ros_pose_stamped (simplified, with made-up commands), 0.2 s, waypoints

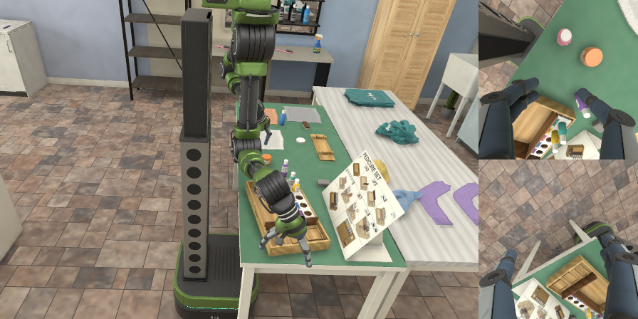R 207 -620 1076, 0 0 -100, -88 47 0, 126, tips 0 -75 146, 12 74 147, -12 74 147. L 183 142 994, 3 1 -100, 81 59 3, 59, tips 0 39 145, 12 -37 146, -12 -38 147. Base. Camera 10 -1308 1866, 4 83 -56, 100 -1 7
right_pose: {position: {x: 0.2072, y: -0.6201, z: 1.0759}, orientation: {x: -0.516, y: 0.857, z: 0.001, w: 0.001}}
right_gripper: {position: 0.1261}
right_thumb: {thumb_x: 0.0000, thumb_y: -0.0749, thumb_z: 0.1456}
right_index: {index_x: 0.0115, index_y: 0.0736, index_z: 0.1467}
right_middle: {middle_x: -0.0115, middle_y: 0.0736, middle_z: 0.1467}
left_pose: {position: {x: 0.1835, y: 0.1420, z: 0.9938}, orientation: {x: 0.453, y: 0.891, z: 0.010, w: 0.011}}
left_gripper: {position: 0.0590}
left_thumb: {thumb_x: 0.0000, thumb_y: 0.0386, thumb_z: 0.1455}
left_index: {index_x: 0.0115, index_y: -0.0374, index_z: 0.1464}
left_middle: {middle_x: -0.0115, middle_y: -0.0375, middle_z: 0.1467}
base: {forward: 0.0000, left: 0.0000, turn_left: 0.000}

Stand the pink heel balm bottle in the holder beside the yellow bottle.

right_pose: {position: {x: 0.2073, y: -0.6199, z: 1.0760}, orientation: {x: -0.516, y: 0.857, z: 0.000, w: 0.001}}
left_pose: {position: {x: 0.1527, y: 0.1935, z: 0.9853}, orientation: {x: 0.414, y: 0.910, z: 0.002, w: 0.002}}
left_gripper: {position: 0.0592}
left_thumb: {thumb_x: 0.0000, thumb_y: 0.0384, thumb_z: 0.1455}
left_index: {index_x: 0.0115, index_y: -0.0373, index_z: 0.1464}
left_middle: {middle_x: -0.0115, middle_y: -0.0373, middle_z: 0.1467}
base: {forward: 0.0001, left: 0.0000, turn_left: 0.000}
